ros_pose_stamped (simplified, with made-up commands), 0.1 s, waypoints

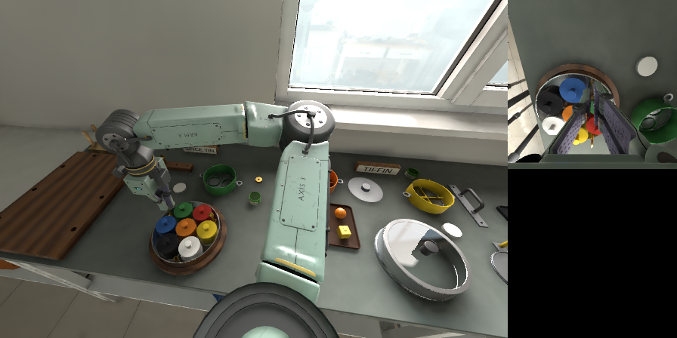R 514 315 97, 0 0 -100, 100 1 0, 3. Base. Camera 237 12 552, 70 10 -70, 14 -99 0
pose: {position: {x: 0.5140, y: 0.3146, z: 0.0973}, orientation: {x: 0.704, y: 0.710, z: 0.001, w: 0.001}}
gripper: {position: 0.0031}
base: {forward: 0.0000, left: 0.0000, turn_left: 0.000}

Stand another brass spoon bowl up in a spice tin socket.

pose: {position: {x: 0.5144, y: 0.3147, z: 0.0886}, orientation: {x: 0.704, y: 0.710, z: 0.002, w: 0.002}}
gripper: {position: 0.0000}
base: {forward: 0.0001, left: 0.0002, turn_left: 0.000}
